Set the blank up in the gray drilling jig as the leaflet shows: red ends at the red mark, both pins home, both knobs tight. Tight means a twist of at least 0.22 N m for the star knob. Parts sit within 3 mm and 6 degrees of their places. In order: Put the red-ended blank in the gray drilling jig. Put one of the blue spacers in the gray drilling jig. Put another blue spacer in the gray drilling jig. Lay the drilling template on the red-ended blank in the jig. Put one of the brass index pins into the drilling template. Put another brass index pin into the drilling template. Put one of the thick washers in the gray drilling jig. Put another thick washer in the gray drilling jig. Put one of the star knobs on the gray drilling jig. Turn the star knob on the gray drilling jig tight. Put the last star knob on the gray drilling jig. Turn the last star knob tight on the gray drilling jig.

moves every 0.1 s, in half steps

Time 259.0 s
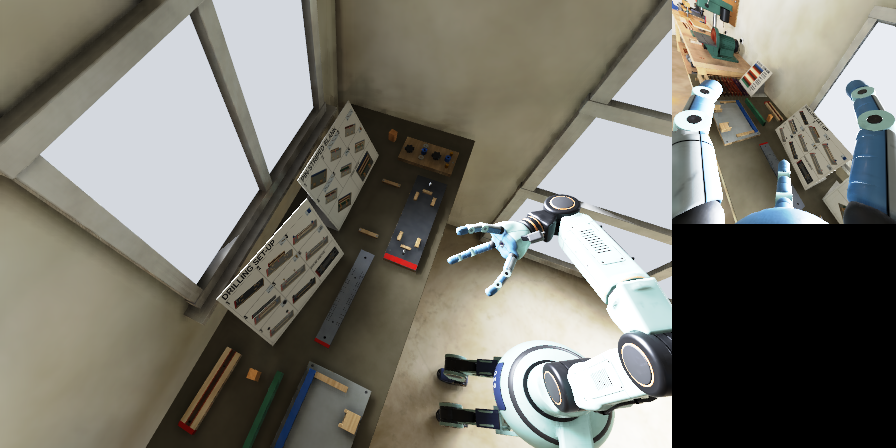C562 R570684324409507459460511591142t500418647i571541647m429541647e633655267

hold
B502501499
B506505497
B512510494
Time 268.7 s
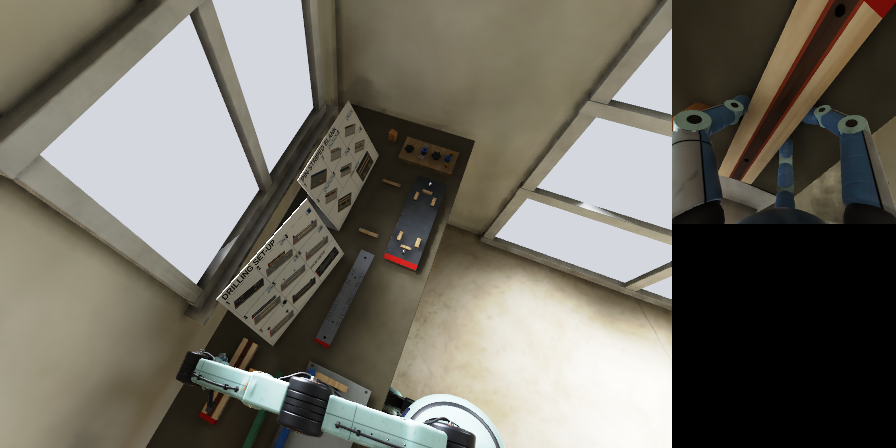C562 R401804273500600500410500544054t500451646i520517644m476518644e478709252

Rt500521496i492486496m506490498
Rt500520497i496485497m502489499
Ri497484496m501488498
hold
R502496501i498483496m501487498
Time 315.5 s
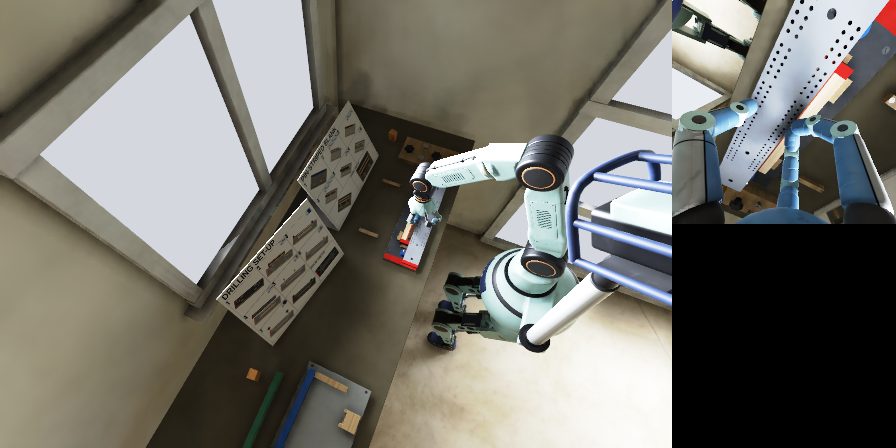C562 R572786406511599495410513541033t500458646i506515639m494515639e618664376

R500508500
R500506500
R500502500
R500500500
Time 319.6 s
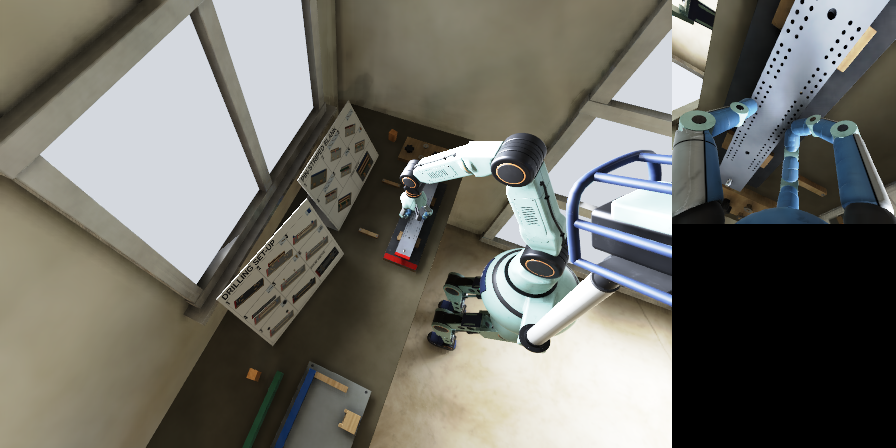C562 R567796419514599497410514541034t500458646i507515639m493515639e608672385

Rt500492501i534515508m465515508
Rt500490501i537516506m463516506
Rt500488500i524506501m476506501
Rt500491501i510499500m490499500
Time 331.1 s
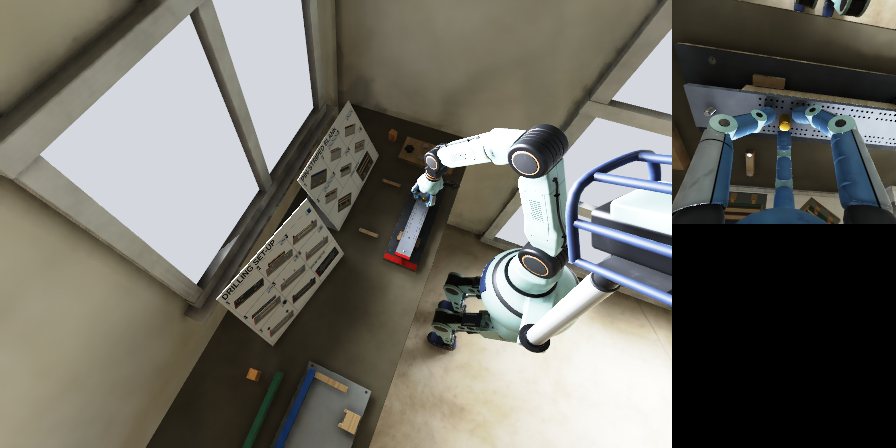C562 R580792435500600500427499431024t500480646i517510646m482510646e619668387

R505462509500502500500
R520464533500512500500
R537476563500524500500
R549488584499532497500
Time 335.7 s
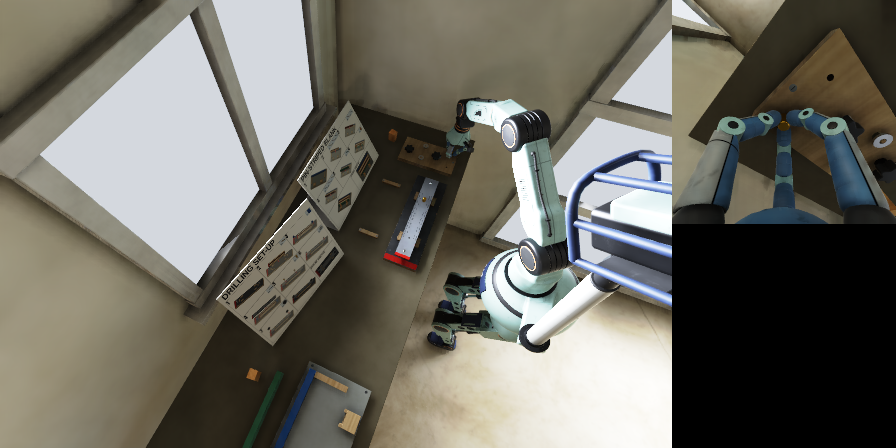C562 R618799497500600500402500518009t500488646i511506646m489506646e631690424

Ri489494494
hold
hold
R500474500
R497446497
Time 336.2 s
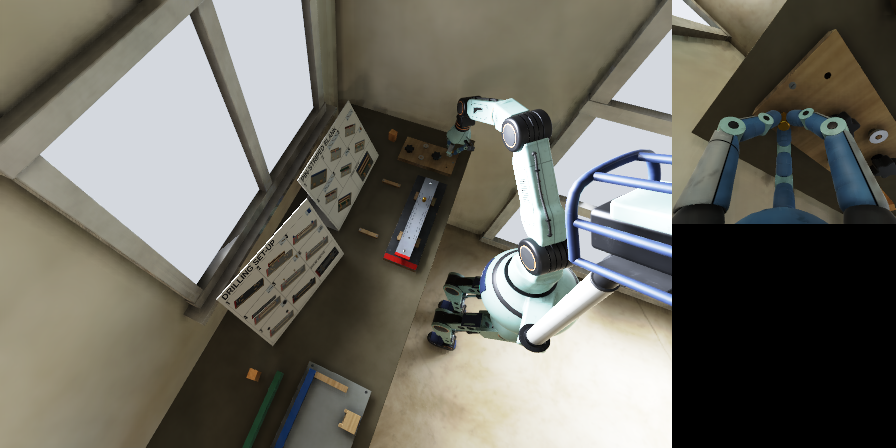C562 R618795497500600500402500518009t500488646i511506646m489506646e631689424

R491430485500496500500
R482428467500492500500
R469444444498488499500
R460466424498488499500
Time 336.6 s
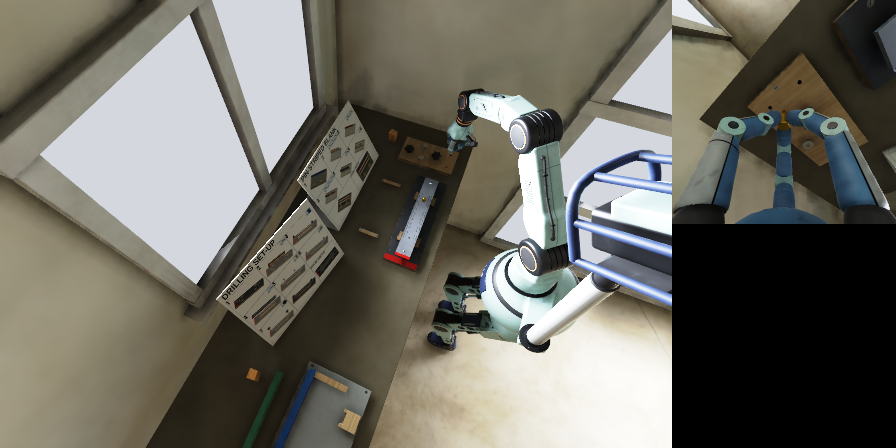C562 R613782488500600500401500511009t500488646i511506646m489506646e630680414

R454482413500486500500
R452494409500486500500
R450498408498484499500
R450500408498484499500
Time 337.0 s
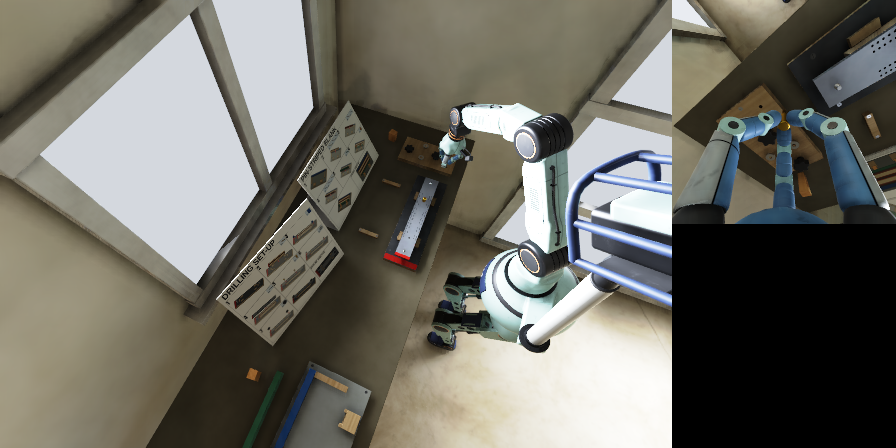C562 R602781468500600501400500500009t500488646i511506646m489506646e627671401

R450500408497484501500
R452500409497484501500
R451500407498484499500
R451500407498484499500
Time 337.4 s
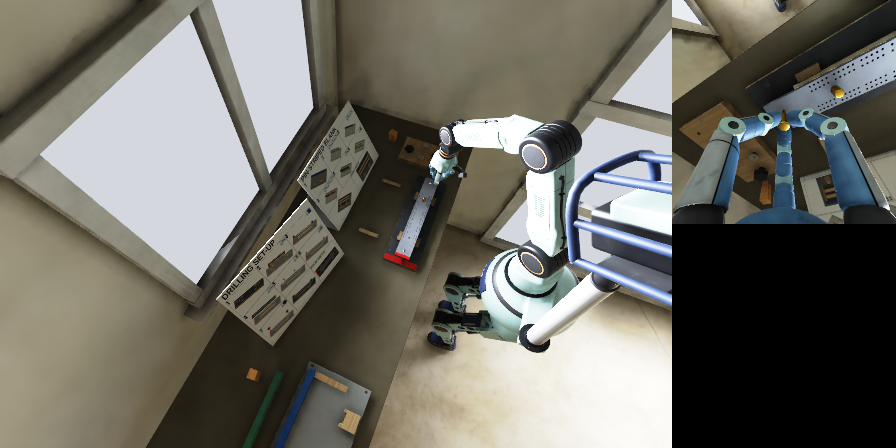C562 R591781448501600501401501488009t500488646i511506646m489506646e625666389

R450500408499482502500
R450500408499482502500
R450498408498484499500
R452498409498484499500
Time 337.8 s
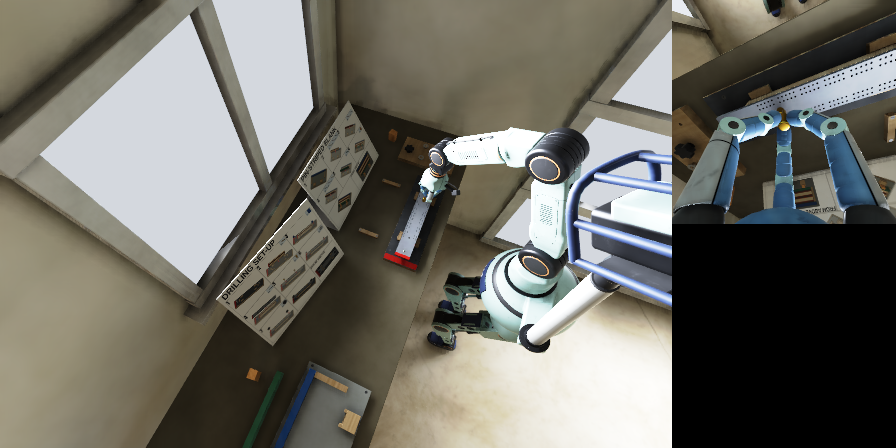C562 R580780428501600501403501475009t500488646i511506646m489506646e625662379

R450500408497484501500
R452500409497486501500
R452500409500486500500
R450502408500486500500
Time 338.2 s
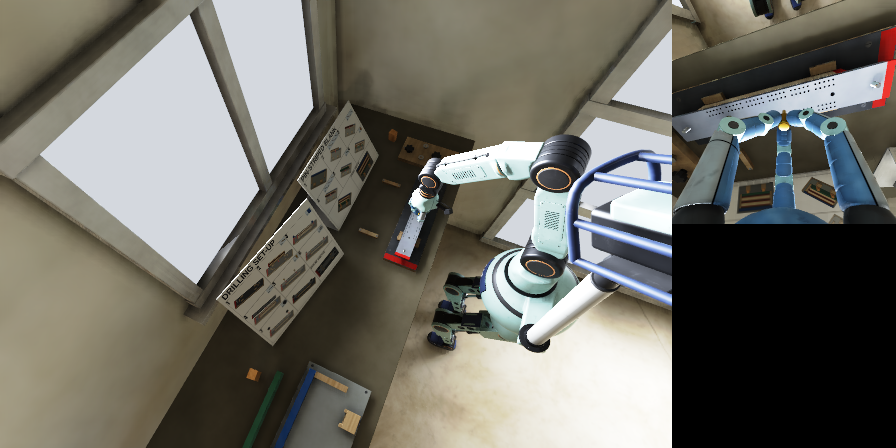C562 R569781407501600501407501464009t500488646i511506646m489506646e624661373

R454506419497488501500
R460510429497490501500
R473516450497494501500
R483520470497496501500
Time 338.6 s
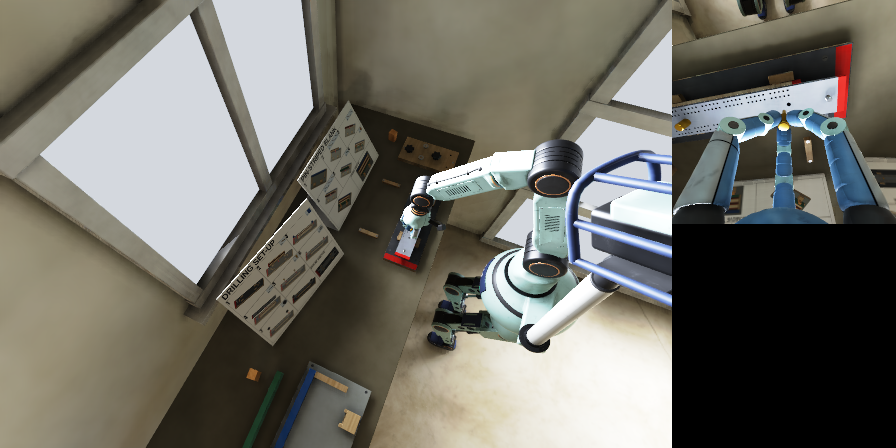C562 R562783394501600500409501459009t500488646i511506646m489506646e621662370

R492520488
R497516497
R500510500
R500508500
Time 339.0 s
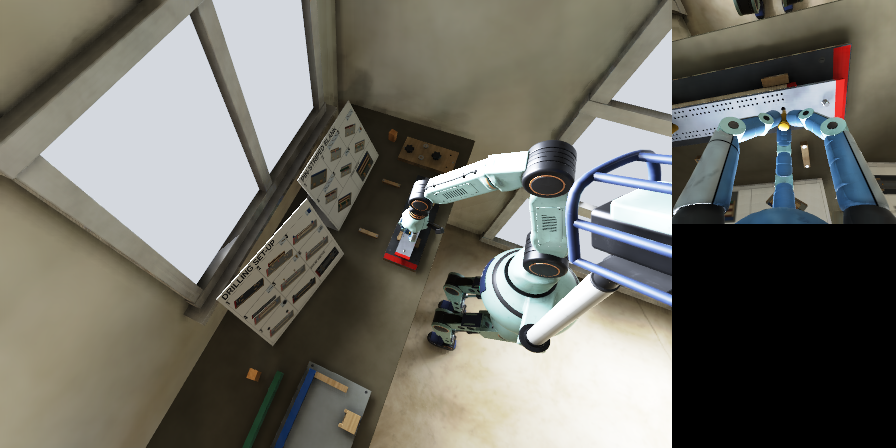C562 R561786393500600500409500458009t500488646i511506646m489506646e619663370

hold
R500502500
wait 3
R499502502
R501502503
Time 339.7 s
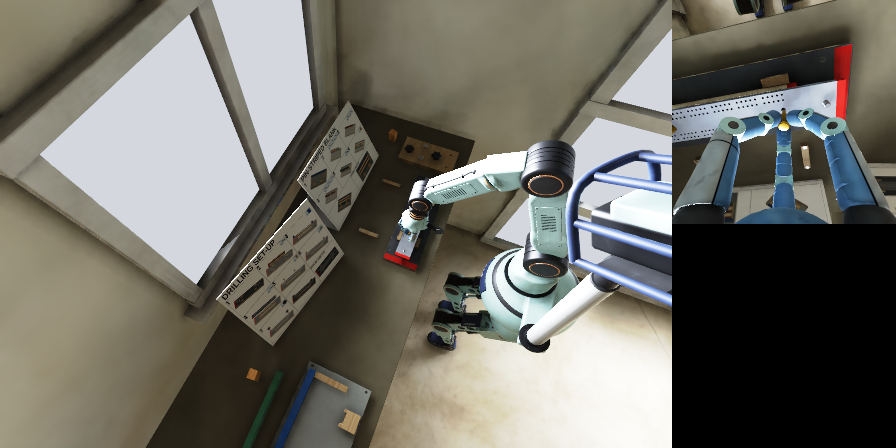C562 R561787393500600500409500458009t500488646i511506646m489506646e618663371

R502504501
R500506500
R500508500
R500510500
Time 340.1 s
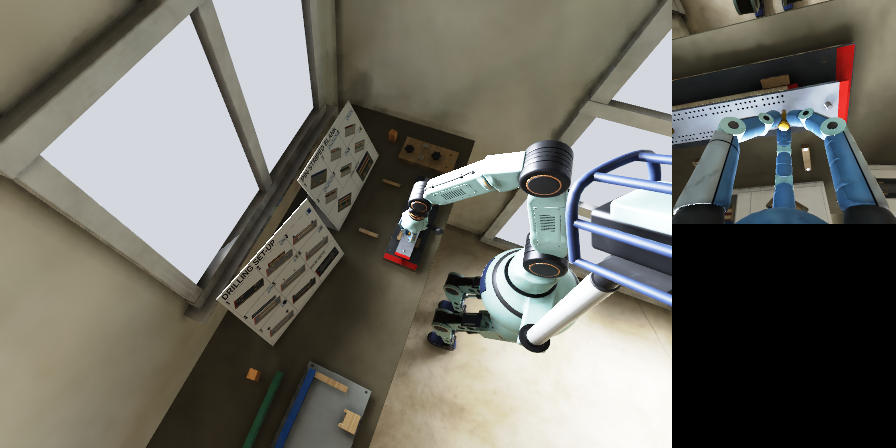C562 R561789393500600500409500458009t500488646i511506646m489506646e617663371

R500510500
R500510500
R500512500
R500512500
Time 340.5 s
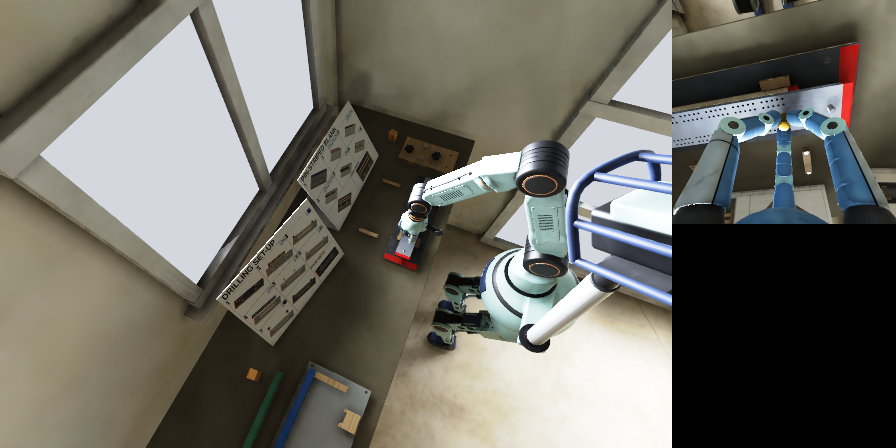C562 R561791393500600500409500458009t500488646i511506646m489506646e616664372

R500510500
R500510500
R500510500
R501510498
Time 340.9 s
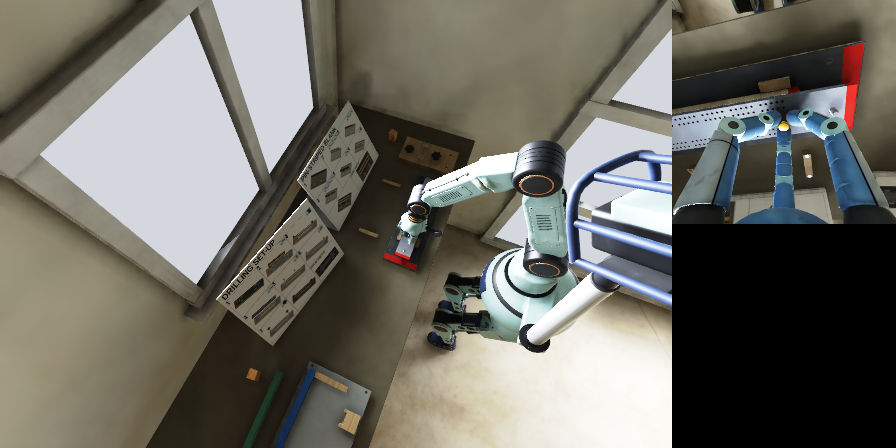C562 R561793393500600500409500458009t500488646i511506646m489506646e614665372

R500500500
R500498500i490495495m511492493
hold
hold
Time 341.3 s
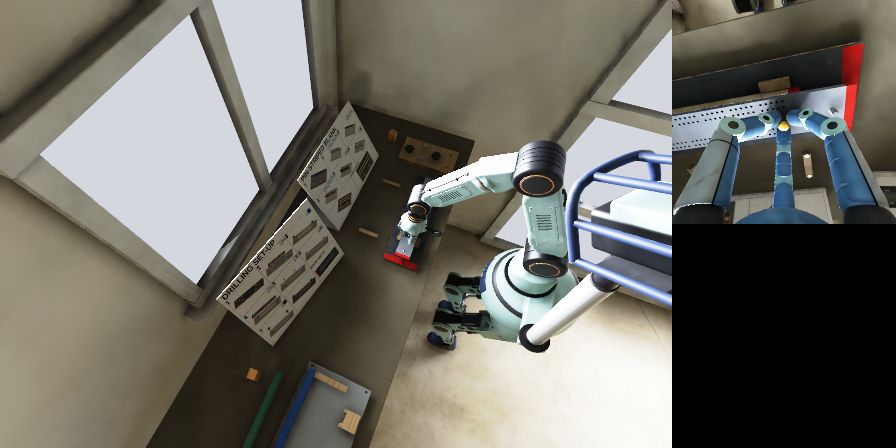C562 R561793393500600500409500458009t500488646i511506646m489506646e614665372

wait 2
Rt500506497i493496497m508495496
R500502500500502500500t500501499i498499499m502499499
R500500500500504500500t500498500i501501500m499501500
Rt500497500i503502500m497502500
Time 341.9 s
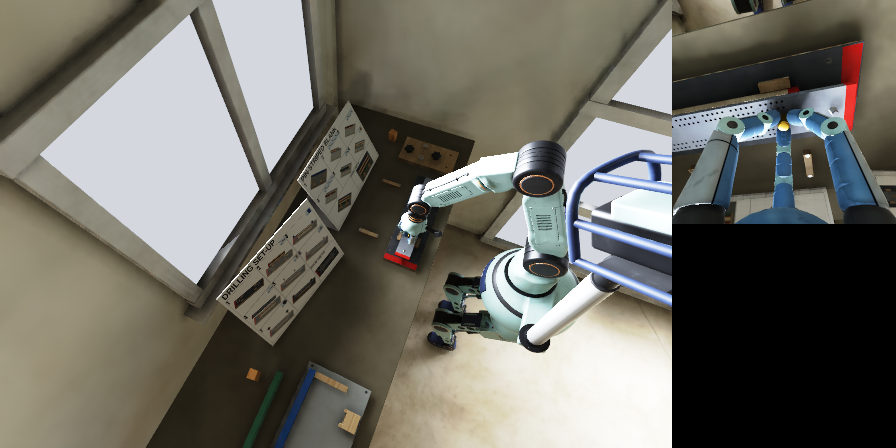C562 R561793393500600500409500459011t500486646i512506646m488507647e614665372

Rt500495500i504503500m496502500
Ri505503500m495503500
Rt500497500i503502500m497502500
hold
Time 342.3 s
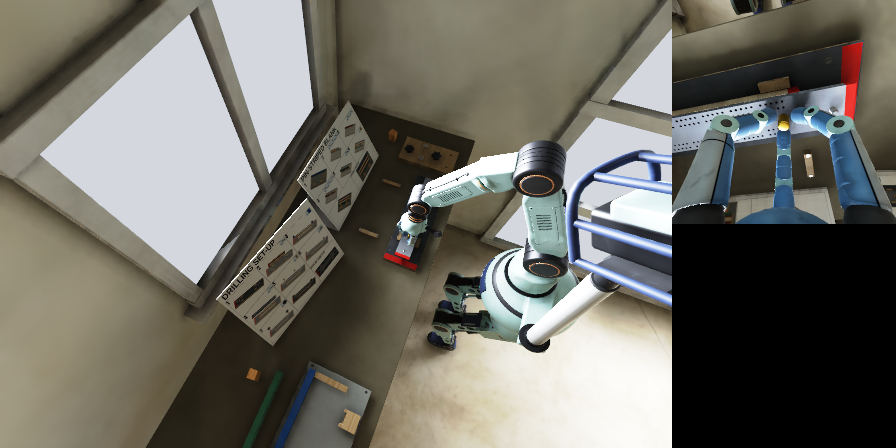C562 R561793393500600500409500460021t500481646i516509646m484509646e614665372

R500496500t500494500i505503500m495503500
R501478503
R503462508500502500500
R508464535500508500500
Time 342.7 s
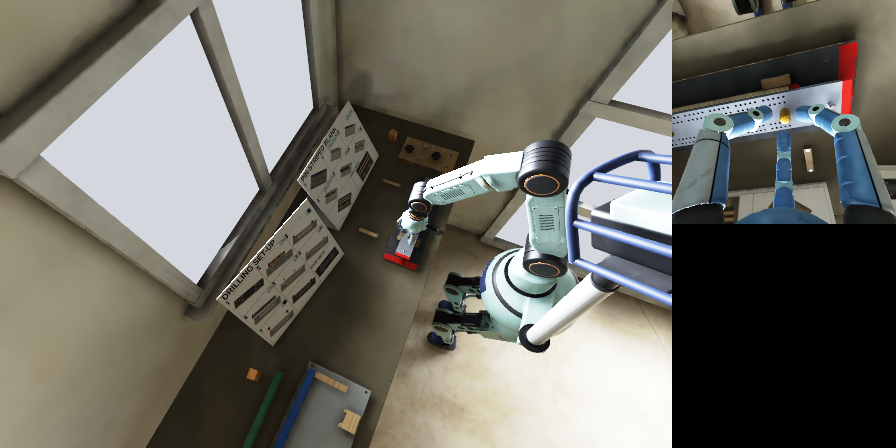C562 R561788394500600500408500460032t500476646i521512646m479512646e617663371

R514476564500512500500
R519488588500516500500
R521496598501520498500
R521498602503524499500
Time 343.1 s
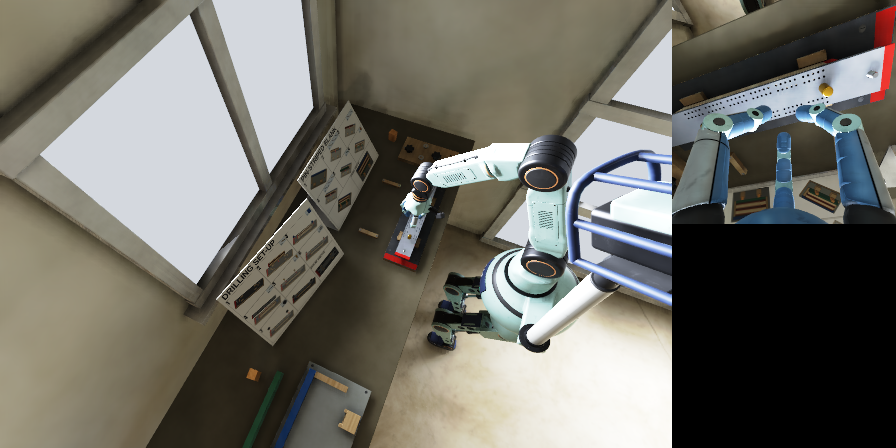C562 R566785411500600499404500471033t500475646i521512646m479512646e619664376

R523500603502524501500
R524500601502524501500
R524500601503526499500
R523500603501528498500
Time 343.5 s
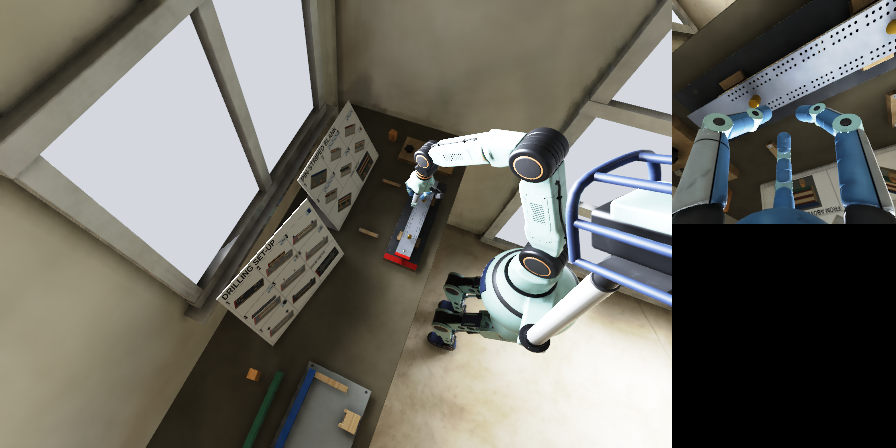C562 R571785433500600500401500490033t500475646i521512646m479512646e618667385

R523500603501528498500
R523500603503526499500
R524500601502526501500
R523500603502526501500
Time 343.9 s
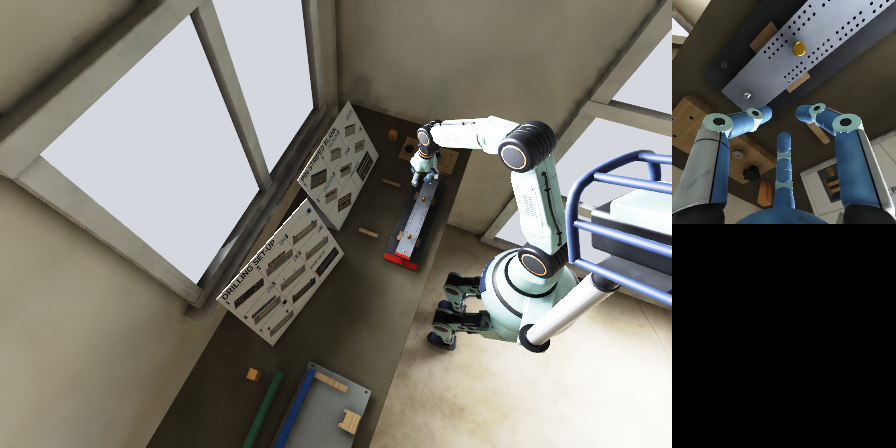C562 R576784456500600499401500510033t500475646i521512646m479512646e616673397

R523500603503524499500
R523502603503524499500
R522502600502524501500
R521502593502520501500
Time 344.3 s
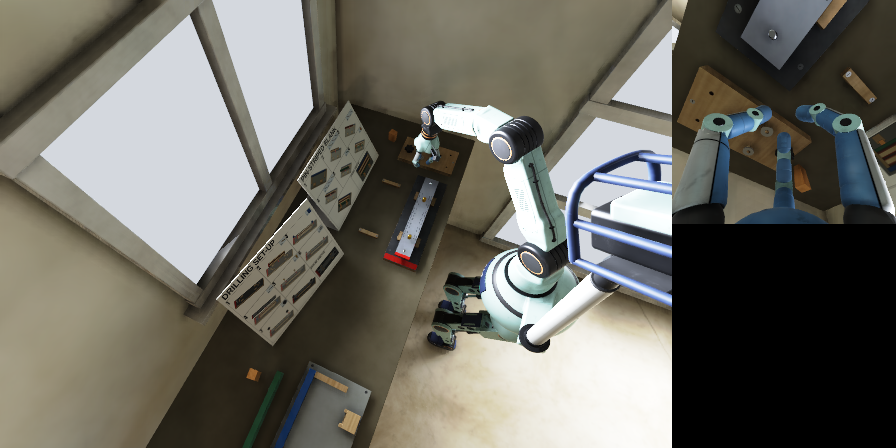C562 R581784479500600500404500528033t500475646i521512646m479512646e617682410

R519506582502516501500
R514510560503512499500
R508514539503508499500
R502516519
